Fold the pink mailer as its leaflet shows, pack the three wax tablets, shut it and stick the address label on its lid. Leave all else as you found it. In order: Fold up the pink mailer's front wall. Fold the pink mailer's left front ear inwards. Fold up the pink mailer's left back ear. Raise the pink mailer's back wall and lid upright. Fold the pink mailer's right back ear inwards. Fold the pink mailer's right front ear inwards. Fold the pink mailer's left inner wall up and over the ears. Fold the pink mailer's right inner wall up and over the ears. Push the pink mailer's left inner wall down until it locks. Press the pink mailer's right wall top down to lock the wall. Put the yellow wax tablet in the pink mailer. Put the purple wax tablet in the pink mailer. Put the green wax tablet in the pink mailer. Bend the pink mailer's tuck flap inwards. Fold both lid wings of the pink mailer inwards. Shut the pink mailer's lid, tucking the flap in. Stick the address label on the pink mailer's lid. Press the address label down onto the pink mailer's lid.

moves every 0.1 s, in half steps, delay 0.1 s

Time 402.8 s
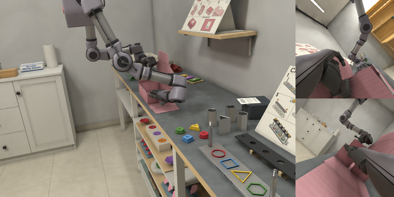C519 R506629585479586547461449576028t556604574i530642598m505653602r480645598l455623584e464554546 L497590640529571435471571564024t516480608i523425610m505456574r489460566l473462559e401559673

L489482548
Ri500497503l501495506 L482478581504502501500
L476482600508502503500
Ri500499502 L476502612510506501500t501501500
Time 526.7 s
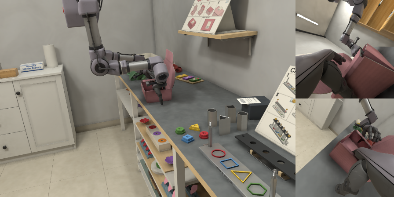C519 R506624596511599504476499597064t515507624i524587625m505586625r486587622l464587609e432559565 L503608654557559442491574567096t515513623i526398626m505398626r484398622l461401605e408558682

Ri501505500 L493490510473490490500t500495502
L496492507479492493500t500495502
Lt501494502
Lt501494502
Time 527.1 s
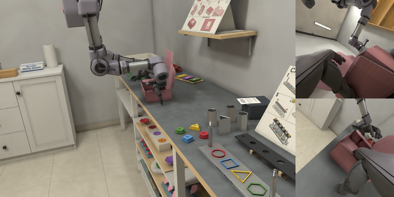C519 R506624596512599505476498597064t515507624i524587625m505586625r486587622l464587609e432559565 L503606655564545437492585552096t514511623i526398626m505398626r484398622l461401605e410557685

Lt501494502
Ri500504500
Lt501495501
Lt501495501
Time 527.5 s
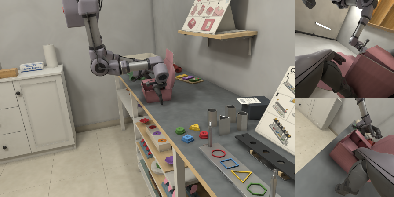C519 R506624596512599505476498597064t515507624i524587625m505586625r486587622l464587609e432559565 L503606655564545437492585553096t515509624i526398626m505398626r484398622l461401605e410557685

hold
Ri500504501
hold
Lt500497501m500502500r500502500l500502501
L499502499503500500500t500499501i500503500m500504500r500504500l501504502
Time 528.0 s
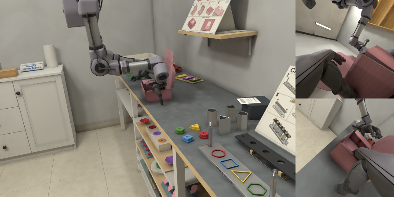C519 R506624596511599505476498597064t515507624i524587626m505586625r486587622l464587609e432559565 L503606655564545437492585553095t515508624i526398626m505398626r484398622l461401605e410557685

L499504499504502501500m500504500l501504502
L500506497507502501500t500499500i500503500m500505500r500504500l501504502
L501506496508500500500t500499500i500503500m500505500r500504500l501504502
L500508494510500501500i500504500m500505500r500504500l501504502
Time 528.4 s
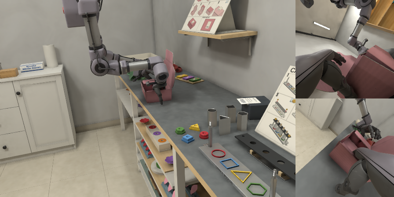C519 R506624596511599504476498597063t515507624i524586626m505586625r486587622l464587609e432559565 L503607655563547438493583555092t515509624i525401626m505402625r485402622l462405607e410557685

L501510493513500501500m500505500r500504500l501504501
Ri501505499 L500510492517500503500i500503500m500505500r500504500l501504501
L500510492520500503500i500503500m500505500r500504500l501504501
L500510494521500504500i500503500m500505500r500504500l501503500
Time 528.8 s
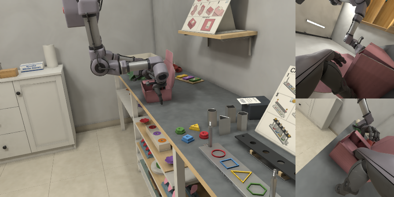C519 R506624596511599504476499597063t515507624i524586626m505586625r486587622l464587609e432559565 L504609654563553443492577563087t514509624i525406626m505408625r485407622l464413610e408558683

Ri501505500 L501510496521502504500i500503500m500505500r500505500l500501499
L500512497521504507500i500503500m500505500r500505500l500499499
L500512497524502507500i500503500m500505500r500505500l499497498
L499512496525502506500i500503500m500505500r500505500l499497498
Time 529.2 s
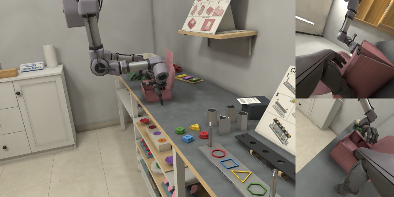C519 R506624596512599504476499597064t515507624i524587625m505586625r486587622l464587609e432559565 L504611654560564452490566575082t514509624i524409626m505414625r486413622l465420611e406558680

L499512496527502507500i500503500m500505500r500505500l499496498
Ri501505501 L500514497528502508500i500503500m500502500r500505500l498492498
L500514497527502507500i500503500m500499500r500505500
L499516499527502507500i500503500r500505500
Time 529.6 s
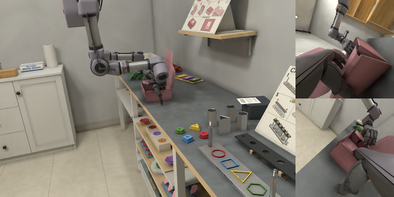C519 R506624596512599504476499597064t515507624i524587625m505586625r486587622l464587609e432559565 L504614653555575464488550586078t515508624i524413626m505418626r486419622l465419611e405559674

L497514500527502507500i500504499r500505500
L497514500524500507500r500501500
L496516504523500508500i500504500r500501500
L496518507521500510500i500505500m500501499r500501500
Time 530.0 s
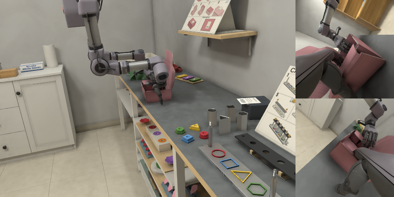C519 R506624596511599504476499597064t515507624i524586626m505586625r486587622l464587609e432559565 L504616653552583478488533594077t515508624i524418625m505415626r486418622l463413610e405560666

L497518506521500510500t500497501i500501500m500501499r500501500
L496520507518500510500t500483503i499508500m500505499
Ri501504500 L496522510516500510500t501470502i499515499m500509499l500501500
L494522514516502510500t501465500i498520498m500512499r500506501
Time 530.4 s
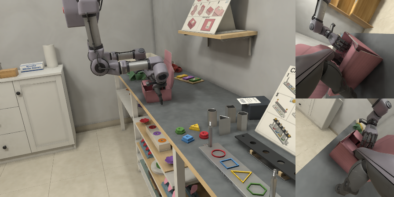C519 R506624596512599504476499597064t515507624i524587626m505586625r486587622l464587609e432559565 L504618653548587488487521597075t515504625i524416625m505412625r486412621l463413610e407560660

L493522516514502508500t501474499
L493524518511500508500t501480498
L496520513508500506500t503482497i499518498m500505499r500506500
L496520513507500504500t503483497m500505499r500505500l499496499
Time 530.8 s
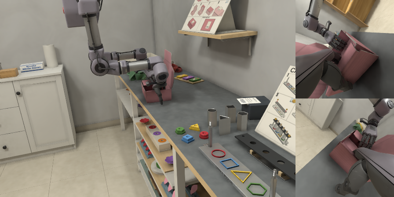C519 R506624596512599504476499597064t515507624i524587625m505586625r486587622l464587609e432559565 L504619655544589494487513598047t513483626i523420624m505422625r485410621l464417611e408560658

L494520514506500503500
L493518516r500505500
L493518518
Ri500503501 L493520521
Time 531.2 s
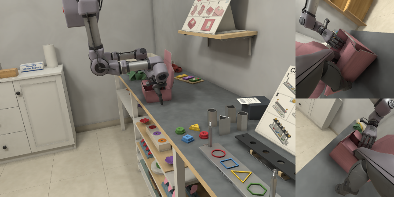C519 R506624596512599504477499597064t515507624i524587625m505586625r486587622l464587609e432559566 L504620655543590498485509598043t513481625i523421624m505423624r486412621l464414610e409560656

hold
Ri500502501
L493518521
hold
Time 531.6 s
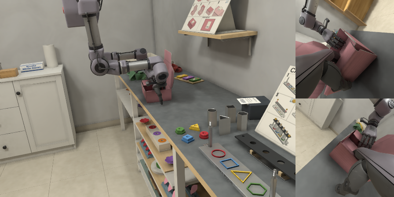C519 R506624596512599503477499597064t515507624i524587626m505586625r486587622l464587609e432559566 L504620655543590498485509598043t513480625i523421624m505423624r486412621l464413610e409560657

hold
hold
Ri500501500
hold
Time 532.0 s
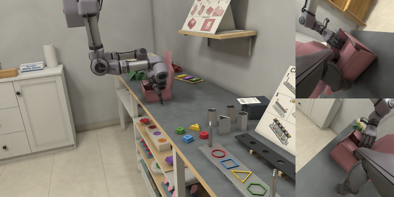C519 R506624596512599503477500597065t515507624i524588625m505586625r486587622l464587609e432559566 L504620656543590498485509598043t513480625i523421624m505423624r486412621l464413610e409560657

hold
R493510493t500504500m500498500r500498500 L494508506t502491499i499511499m500502500r500503500
R493504493t500506500m500495500r500495500l500499500 L497500500497502500500t500498500i500503500m500501500r500501500
R494498494t500506500 L497498497493502499500t500501500i500499500m500499500r500499500
R496494496t500505500i500499500m500495500r500495500 L497496497490502496500l500499500
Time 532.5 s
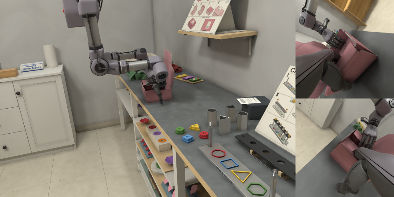C519 R506624596512599502477500597060t515511624i524589625m505583625r486584622l464586609e432559566 L504620656542591497485510598045t513482625i523421624m505423624r486412621l464414610e409560657

R499494501504500499500t500504500i500499500m500495500r500495500 L500496497489502497500t500499500i500499500m500499500r500499500l500498499
R499498507507502499500t500504500m500501500r500495500 L501496496489502497500t500499500m500499500r500499500
R499500510508504500500t500504500m500502500r500495500 L501496496489500497500t500501500i500498501m500496500r500496500l499496499
R499500510508506500500r500495500 L499496496490500499500t501507499i501493501m500491500r499493500l499495498
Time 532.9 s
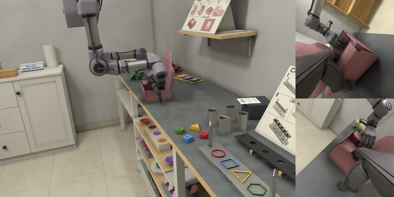C519 R505623597512599505478498597053t515516624i524589625m505580625r486578622l464586609e431559566 L504619655544589491486517598051t513485626i524418624m505421624r485410621l463412609e409560659

R499500510507506501500t500503500r500495500 L499496496487500499500t502512498i501489501m500488500r499489500l498493497
R499502510506506500500r500495500 L499494496486500497500t502515498i501485500m500488501l498490496
R499502510507506499500t500503500r500495500 L500494497486500497500t502517498i501488500m500489501r499493500l498490496
R497500511508506500500r500495500 L500494497484500499500t501512500m500490501r500495500
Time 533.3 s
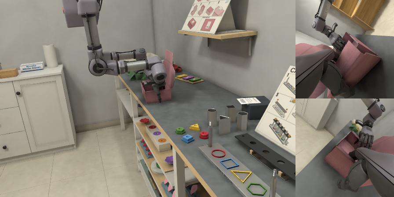C519 R505623599512599509482493598051t515519624i524589625m505582625r487572622l464586609e430559565 L504618654546587483486526596078t515498624i525403625m505408625r484399621l461402605e408560663

R499500510507506501500t500502500r500495500 L500494497484500499500t500508500i501493499m500489500r500496500
R500500511506504500500t500502500r500495500 L500492500483500497500t500502501
Rt500502500r500495500 L497492500482500496500t500501501i500497500m500497500
Rt500502500r500495500 L497492500482498493500r500499500
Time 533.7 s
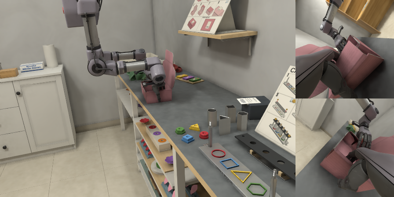C519 R505623601512598513486488598049t515522624i524589625m505582625r488566622l464586609e429559565 L504616653547584473487537592096t515509624i526394624m505396625r484394621l461399604e407560668

Rt500499500r500495500 L499490501480498492500t500499500i500501501m500502500
Rt500503499i500497500m500498499r499516500l500499500 L499488501477498492500i500502501
Rt501511498i499492500m500496499l500498500 L497486503473498490500i500503501r500504500l500501501
Rt502520495i499488500m500494499 L497482506467496490500i500502501
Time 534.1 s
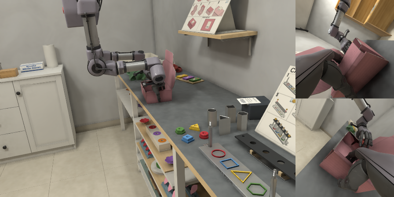C519 R505623601512598514486488598047t515522624i524587625m505581625r487569622l464585609e429559565 L504613653552576461488552585096t515509624i526396625m505397625r484393621l461399604e406559674

Rt502519495i499490500l500498500 L496482510467496490500
Rt501517495i499490499m500493499r500501500l500498500 L497482511469496492500
R500504500t501512497i499492499m500493500r500496500 L499484510467496493500
R500506500t500509498i500493499m500493500r501493500l500498500 L497484511466496491500
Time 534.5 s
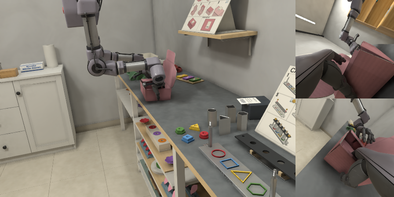C519 R505623601512598513485488598016t517542620i523573625m505573624r486578622l465582609e429559565 L503608655559559445490573568096t515510623i525399626m505398625r484397621l461401605e407558683

R501508501t500508498i500494499m500494500r501492500l500498500 L497484511469496492500t500497501
R501508501t500508497i500495499m500495499r501494500 L499486510473496493500
Rt501508497i500495499m500496499r500495500l500498500 L501492504482496496500t501496501
Rt501508497m500496499l500498500 L500498500t502496500
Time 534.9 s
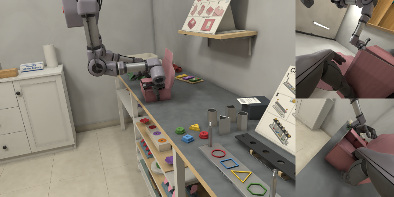C519 R505625601512598514486488598007t516545619i522567624m505567624r487571622l465581609e429559565 L503605656563546438492584554096t514510623i525399626m505398625r484397621l461401605e409557686

Rm500497500r500497500 Lt502497500
Rt501509497i500497500m500497500l500498500 Lt502499500
Rm500496500r500498500l500498500 Lt502497501i500496498m500507500r501506501l501503502
Rm500496499l500498500 Lt502497502i500500499m500510501r501510502l502508503
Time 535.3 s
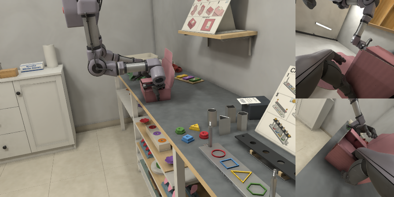C519 R505625601512598514485488598005t516546620i522566624m505566624r487568622l465578609e429559565 L503605656564544437492585552096t514511622i525399626m505398625r484398621l461401605e410557686

Rt501510496i500496499m500495499r500498500l500498500 Li499510503m500510501r501510501
Rt501511496r500496499l500498500 Lm500505502r501510501l502508503
Ri500496499m500495499l500498500 Li499510502m500505502r501510500l502508502
R499500501500502500500l500498500 Li499510501m500506501r501509500l502508502
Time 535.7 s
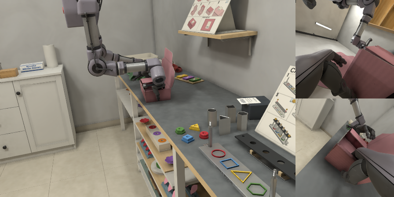C519 R505625601512598514485488598005t516546621i522566624m505566625r487567622l466576609e429559565 L503605656564545437492585552086t514510623i524409628m505408627r485410623l464413610e410557686

Rt501512495i500495499m500494498l500498500 Li499510501m500507501r501508500l501506501
Li499510500m500507500r501507501
Rt502513494l500498500 Li499510500m500507500r501506501
Li499510499m500507500r501507500
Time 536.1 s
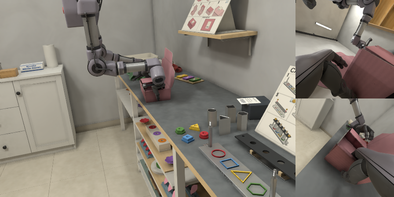C519 R505624601512598513486488598005t516546621i522565624m505566625r488566622l466574609e429559565 L503605656564545437492585552076t514510623i523421629m505416628r486420624l466424612e410557686

Rl500498500 Li499510499m500507500r501508500
Li499510498m500507500r501508500
Rm500494498 Li499510498m500507500r501507500
Rt502517492i500493498m500493498l500498500 L500502500500500500500i499511497m500509499r501510499l499497500
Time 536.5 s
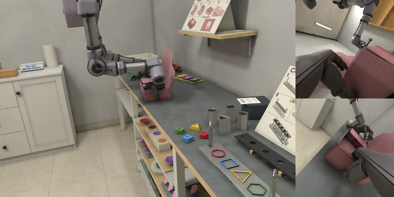C519 R505624601512598513486488598005t516546621i522565624m505566625r488566622l467572609e429559565 L503605656564545437492585552066t514510623i522434627m505425628r487430624l466424612e410557686

Rt503521489i499491497m500491497r500496499 L499508496507498501500m500510499r501510498
Rl500498500 L497514489516498501500m500510498r501510498l500498500
R500502500t503522488i499490497l500498500 L496518484523498503500m500509498l500502500
L499518482527500504500m500508498l501503500
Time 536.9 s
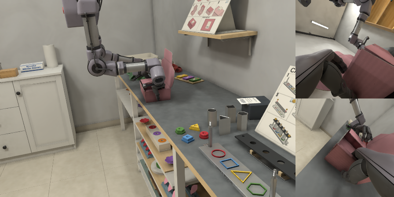C519 R505625601512598514486488598004t516546621i522565624m505565625r487567622l467570609e429559565 L502607655564550441491580559056t514510623i521443625m505437626r488441622l465422612e408557685

Rl500498500 L499512482528502506500m500505499l500501500
L500508483525502506500l499496499
L500504489516500504500l499495499
Ll499495499
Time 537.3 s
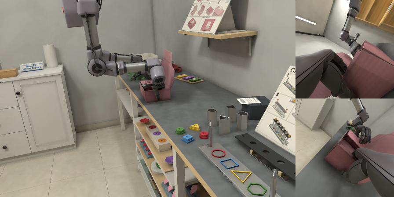C519 R505625601512598513486488598003t515547621i522565624m505566625r487567622l467569609e429559565 L502610653561562451489568573054t514511623i521443625m505443625r488443622l466426612e404558680

Li500500501
Li500502501
L499500499501500501500
L499504493510500504500
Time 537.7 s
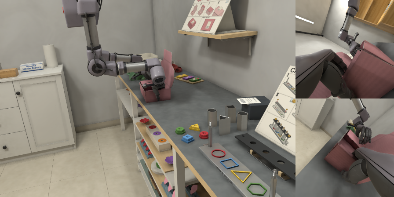C519 R505625601512598513486488598003t515547621i522565624m505566625r487567622l467569609e429559565 L502610652561563452489567574053t514511623i521443626m505443625r488443622l466426612e403558679

L499506487521498507500i500501499
Rt505522488i499491497m500490496 L500508486527498507500i500496500
L500508486527500507500i501494500
L501508487525502508500i501494500
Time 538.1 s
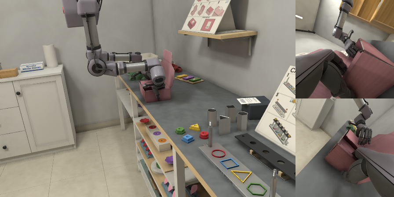C519 R505625601512598513486488598004t516546621i522565624m505566625r487567622l467569609e429559565 L502612651559572463486554583054t514511623i521443626m505443625r488443622l466425612e401559674

L501508490523502508500i500499500
L500504494513500507500i500503500
Li499506500
Li499506499
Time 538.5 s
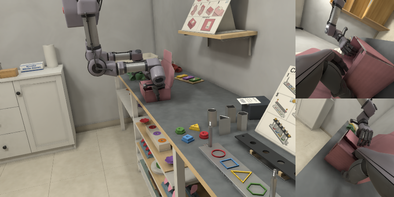C519 R505625601512598513486488598004t516546621i522565624m505565625r487567622l467569609e429559565 L503613650554579472484542589055t514512623i522440626m505443625r488443622l466425612e401560667

L499502499500500500500i499508498
Li499507498
Li500504498
Lt502491502i500499499
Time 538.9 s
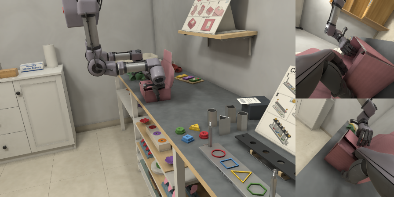C519 R505625601512598513486488598004t516546621i522565624m505565625r487567622l467569609e429559565 L503613650554579472484542589052t514512623i521448625m505443625r488443622l466425612e401560666

Lt504480502i501494500
Li501492501
Li501494502
Rt505523487i500492498l499499500 Li500499501
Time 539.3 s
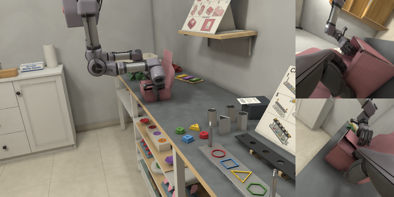C519 R505625601512598513486489598004t516546621i522564624m505565625r488566622l467569609e429559564 L503613651554579473484541590047t514504624i521441625m505443625r488443622l466425612e401560666

Li500505500
hold
Li499506499
Li499506499
